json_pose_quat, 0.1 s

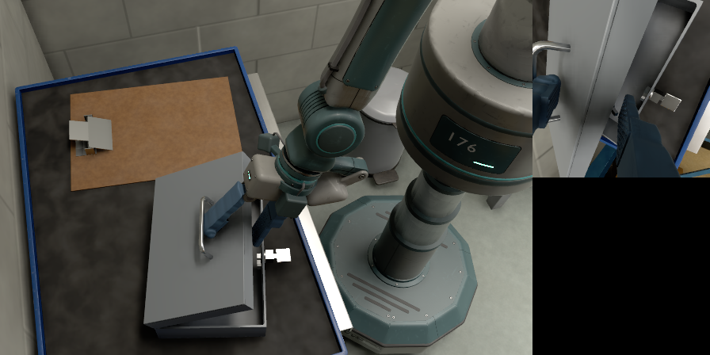R 530 -250 114, 36 -22 -91, -52 76 -39, 67. Camera 873 -76 908, -47 -22 -85, -48 88 4
{"arm": {"position": [0.530, -0.250, 0.114], "rotation": [0.143, -0.303, 0.928, -0.165], "gripper": 0.067}}

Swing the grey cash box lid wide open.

{"arm": {"position": [0.546, -0.278, 0.140], "rotation": [0.156, -0.310, 0.922, -0.174]}}
